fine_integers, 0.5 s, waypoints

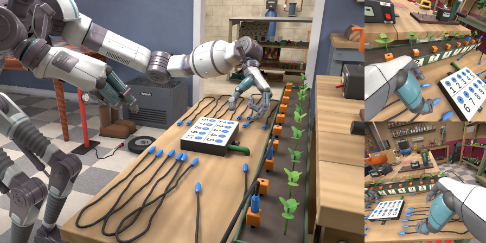R 703 -294 194, 17 62 -77, 97 -25 1, 50, tips 22 10 154, 21 106 154, 9 55 93. L 902 161 44, -34 -57 -75, -94 28 22, 42, tips 22 -15 150, 22 -99 149, 9 -55 93. Base. Camera 1084 -857 409, -35 86 -37, 93 37 0
70334,-29354,19436,-20702,-16080,-7662,4998,2155,1001,15356,2100,10606,15425,874,5472,9281,90231,16141,4438,15382,-18953,3174,4190,2160,-1479,15013,2161,-9943,14896,880,-5474,9281,0,0,0

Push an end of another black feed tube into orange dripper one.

70328,-29379,19412,-20667,-16227,-7617,5044,2158,992,15354,2105,10610,15428,876,5474,9293,92136,15919,2812,13807,-20917,4952,2216,2402,-2874,13316,2538,-8604,13551,881,-5485,9282,-8,-23,8
